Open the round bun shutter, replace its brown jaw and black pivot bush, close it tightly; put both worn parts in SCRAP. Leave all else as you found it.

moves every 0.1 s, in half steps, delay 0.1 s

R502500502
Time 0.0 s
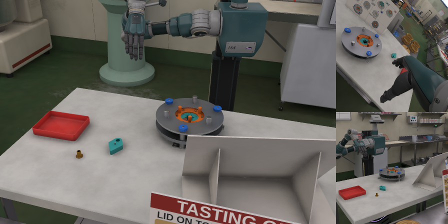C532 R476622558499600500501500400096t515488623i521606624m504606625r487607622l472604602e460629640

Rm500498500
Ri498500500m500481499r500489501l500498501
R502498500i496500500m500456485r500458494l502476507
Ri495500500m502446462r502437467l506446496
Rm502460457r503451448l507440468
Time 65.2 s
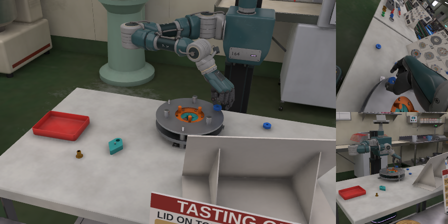C532 R553657516500600500581500441019t515523624i515570625m506543574r490540566l479539559e468613577

Rt497501500
R502500500
hold
R500500500
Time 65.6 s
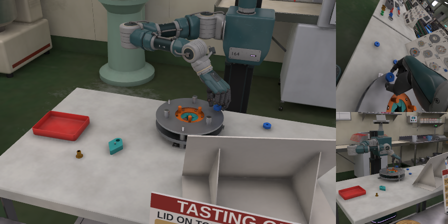C532 R549657514500600500581500441020t515522624i515571625m506543574r490540566l479539559e467613579

R482498499e494494515
R470498501
R489500528
R522500555i500495500
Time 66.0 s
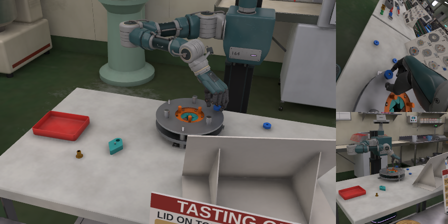C532 R546657513500600500581500441022t515522624i515576626m506543574r490540566l479539559e466612581

R548500530i501490500
R549500479i502486499
R521502434i500496499
R484502428i500501500
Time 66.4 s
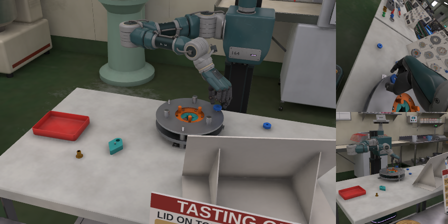C532 R551657519500600500581500441020t514522624i515572626m506543574r490540566l479539559e467613578

R457500473e491498520
R456500528t494512499
R486498571t499504500
R523496575
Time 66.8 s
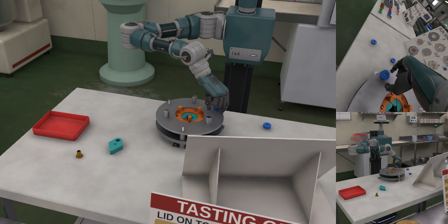C532 R546657511500600501581500441020t514522624i515571625m506543574r490540566l479539559e466613580

R548500530t501499500
R547502478i501489499
R518502460i500497500
R482500477
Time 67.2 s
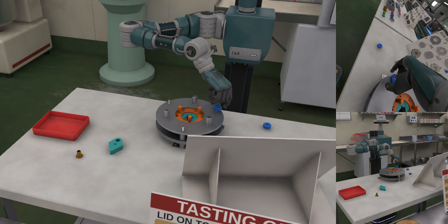C532 R551657519500600499581500441020t515523624i515572626m506543574r490540566l479539559e467613578

R473498494i500501500
Rt499503500
Rt500501500
hold
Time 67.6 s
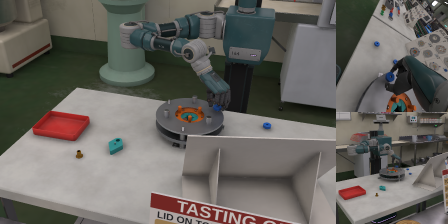C532 R548657514500600500581500441020t515522624i515571625m506543574r490540566l479539559e467613579

hold
hold
R502498502500528500500t500498500i500501500
R502498502500554500500e497486509
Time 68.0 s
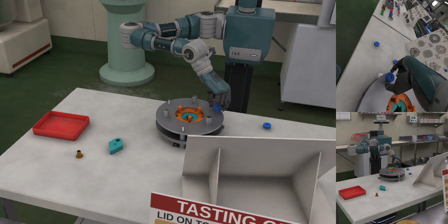C532 R549657514500600500581500441020t515522624i515571625m506543574r490540566l479539559e467613579

R505498503498544500500t500499500
R504498501
hold
hold
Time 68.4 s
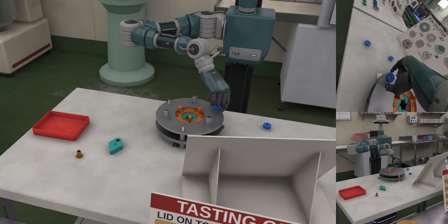C532 R549657514500600499563499422022t515521624i515572625m506543574r490540566l479539559e466612580

Rt500503500i500497500
Rt500505500i500495500
Rt500505500
Rt500505500i500495500
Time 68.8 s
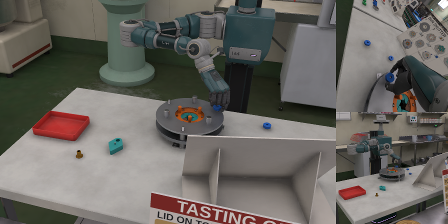C532 R549657514500600499563499422018t515523624i516570625m506543574r490540566l479539559e466612580

Rt500504499i500495499
Rt501513497i502487497m500500497r500500498l500500498
Rt502521494i503479493r500500497l501500497
Rt502522493i503478492m500500497
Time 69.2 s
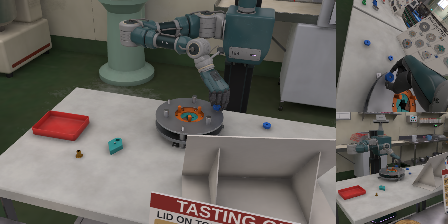C532 R549657514500600499563499422015t515526624i516568626m506543572r490540565l478539558e466612580

R502498502t502523493i503477492m500500497r500500497l501501497
R502494502500496500500t501516496i501484496m500500497r500500497
R502492502500484500500t500510498i500490498m500500497r500500497l500500498
R500494502500456500500m500500497r500500497l500500498
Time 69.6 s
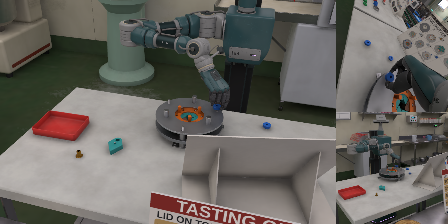C532 R549656514500600499565499424014t515526624i516567626m506544569r490540561l479540555e466611580

R500496502500428502500m500500497l500500498
R500498500500408500500t501511497i502487496m500500497r500501498l500501498e512528474
R502498500500398500500t500513497i502484496m500500497l500501498
R502496502500412498500t501516495i503481494m500501498r499501498
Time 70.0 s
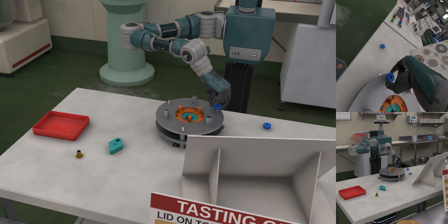C532 R549656514500600500594500467014t516526624i515568626m506544565r491541558l479540552e468614577

R502490502500450500500t501519494i503479493r499501499l500501499
R500484502t501521493i504477492m500501499
R502480502t501520494i503479493r500502499
R502484502t500512497i502486496
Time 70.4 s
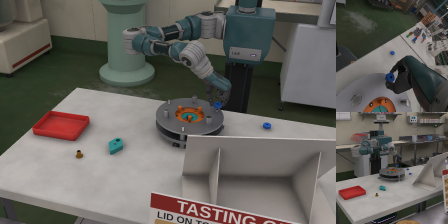C532 R549654514500600500600500498014t516527624i515567625m506545563r490541557l478541551e471616570

R502492502t500509498i500489497
R502498502i501489497
hold
Rt501511498
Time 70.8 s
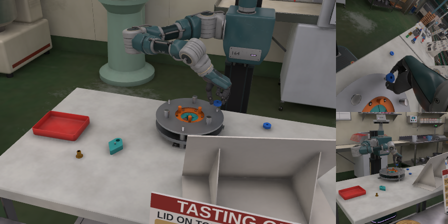C532 R548652514500600500600500498015t515526624i515567625m506545563r490543556l478542551e471616570

R510492498
R523480490500504500500
R539474477500506500500
R554480469500508500500
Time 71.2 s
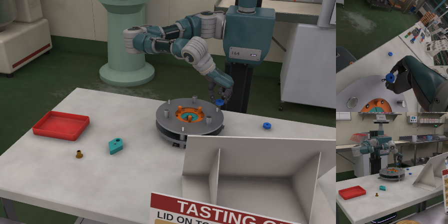C532 R551650513500600500600500496015t515525625i515567625m506545563r490543556l478542551e472615568

R568492460498510500500
R581502454498512500500
R590508446498512500500t501513497
R594514444498514498500t501515496i502487496e562498435
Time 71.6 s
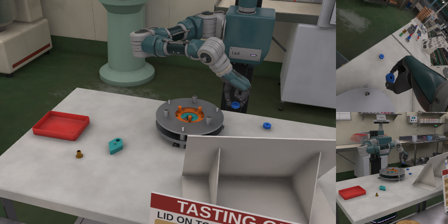C532 R565648503500600500599500489015t515525625i515567625m506545563r490543556l478542551e480614557

R592520446498514498500t501517495i502484495e563496441
R590524446496514501500t501519495i503482495e568502444
R590530446496514501500t502521494i504480494e574506445
R590536446496514499500t502523493i504478493e578508448
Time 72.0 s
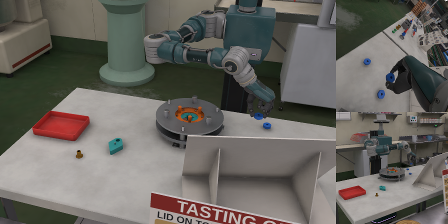C532 R584653491500600499598500479014t515526624i515567625m506545563r490543556l478542551e494613544

R587544449498514498500
R583548451498514498500
R572558459496512501500
R555560468496512501500
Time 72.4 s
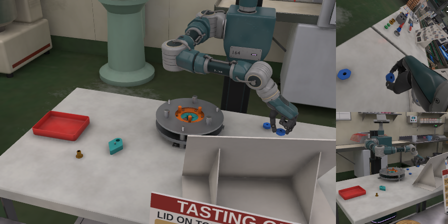C532 R601662480500600498595499470014t514526624i516566625m506545563r490543556l478542551e510616534

R535556480498510500500
R516546489498506498500e517520495
R506536497t503520494i502481494
R502526502498502500500t503513497i501487497
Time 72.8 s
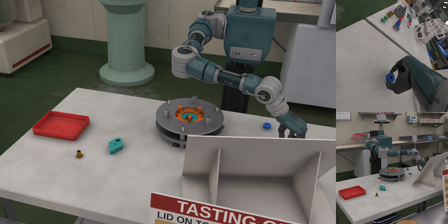C532 R608673476500600497593499464014t514526624i516566625m506545563r490543556l478542551e518621531

R503516504t503510498i500490498
hold
R500502502t501510497
hold
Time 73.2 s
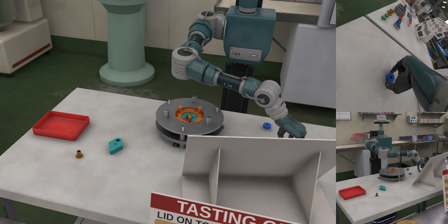C532 R608676476500600497593499464015t516526624i515567626m506545563r490543556l478542551e519622531

Rt500512497i501488496
Rt500506499i501493498
R502500502t500501500i500499500
R502498502t500499500i500501500
Rt500499500i500502500
R502494502t500498500i500502500
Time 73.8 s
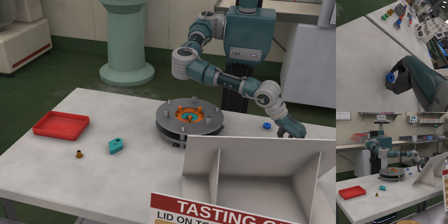C532 R608676476500600497593499464017t516525624i515569626m506545563r490543556l478542551e519622531

R502486502t500498500i500502500
R502476502t500494500i500506500m500499504r500499502l500499502
R500472502m500498507r500499504l501497503
R500476502m500498507r500497505l501498505
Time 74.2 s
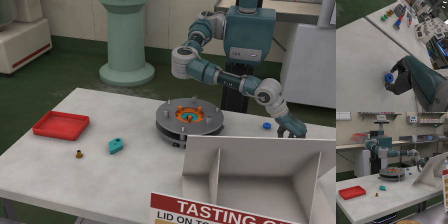C532 R608673476500600497593499464021t516522624i515572625m506544564r490543557l478541551e518621531

Rm500500506r500499506l500499503
R502496502m500501505l500500502
Rt499500500r500500504l500500502
Ri500499500
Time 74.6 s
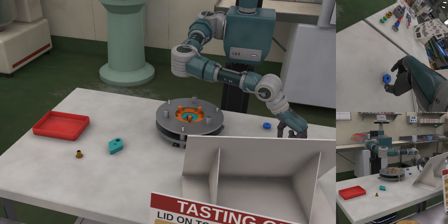C532 R608670476500600497593499464026t516518624i515576625m506543572r490540563l478539556e518620531

Ri500501500l501500502
Rt500494501i501508501m499500510
Rt500483501i502518501m498507529l500500502
Rt500475500i506523500m498534546
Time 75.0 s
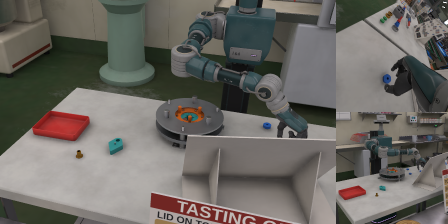C532 R608670476500600497593499464032t515515625i515581626m506543581r490540566l479539558e518620531

Rt500477498i506521498m500557539l500500501
Ri506512497m501547518
Rm503531503
hold
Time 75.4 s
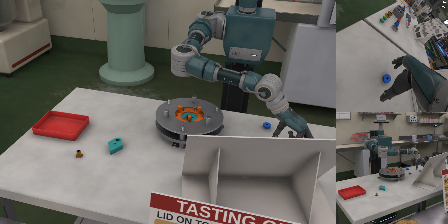C532 R608670476500600497593499464096t515489623i522605624m505597625r490540566l479539560e518620531

Ri501500500
R498490502t500504501i501490501m500492499
R494468501501504504500t500510501i500484501m500488499
R484450503503508506500t500513501i500485501m500489500
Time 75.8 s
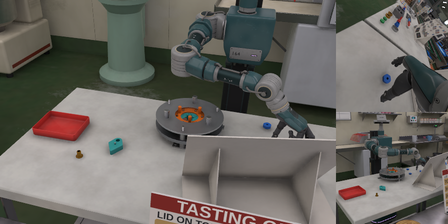C532 R607669476500600497593499464094t515491624i524599625m506600625r490540566l479539560e518620531

R473442507503510506500t500512500i500494500m500489500
R455442510505512507500t500511500i500494500m500495500
R437438513506514509500t500505500m500495500e458450517
R425436515506514511500t500503500i500498500e453448522
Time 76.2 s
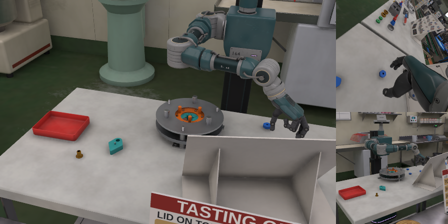C532 R601659477496600499590504458068t515505624i524588625m506589625r490540566l479539560e514612532

R416438516506514511500t501514499i500493500m500492499r500500498l500500498e450452527
R412446517508514511500t501500500i500499500m500499500r500500501l501500500e448464531
R407452516508516511500t500498500m500499500r500500501e447466535
R406458518508516511500l500500501e449470537
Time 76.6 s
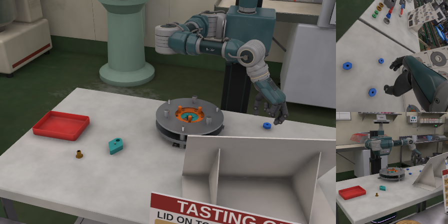C532 R581645481488599505584513448056t515512624i524583625m506585625r490540566l479539559e503602538

R404464518508516511500e450476539
R402472519510514509500e450484541
R400482519510514509500
R402498519510514510500
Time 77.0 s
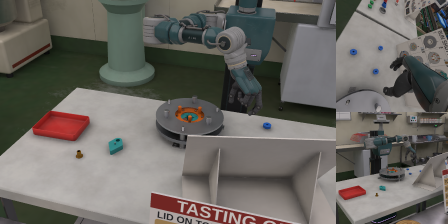C532 R563639485483598511578520440061t515509624i524584625m506585625r490540566l479539560e492597546

R408516518508514511500
R425534513508514509500
R451546508507512507500
R477552506505508505500e489518508
